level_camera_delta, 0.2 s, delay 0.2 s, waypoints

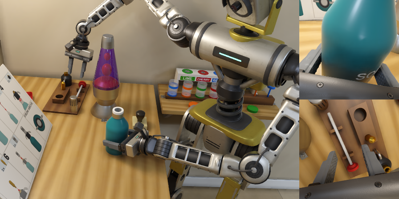R -268 596 1154, -15 98 -14, -98 -12 18, 46. L -59 676 826, -84 23 49, 51 0 86, 82. Base. Camera 728, 6 52 85, 99 -11 0

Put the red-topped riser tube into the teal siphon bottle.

R524526587501483505500 L500499500500500500489 B500500500
